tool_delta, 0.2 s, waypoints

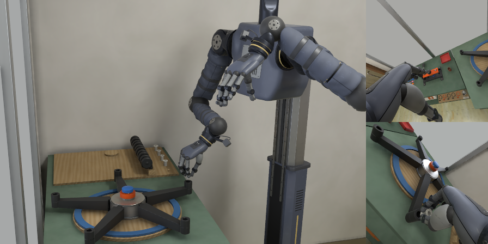R 37 690 1716, -14 99 9, -86 -8 -50, 5, tips 15 35 124, 22 52 125, 4 59 126, -13 50 122, -28 52 109. L 158 287 1291, 0 100 0, 86 0 52, 96, tips 15 12 123, 21 -106 124, 4 -106 125, -13 -107 122, -28 -104 102. Base. Camera 796, 0 27 96, 100 -2 0

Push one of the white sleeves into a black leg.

R500500500500500500495t500512496i499495498m501492497r500500500l500501500 L500500500t500500500
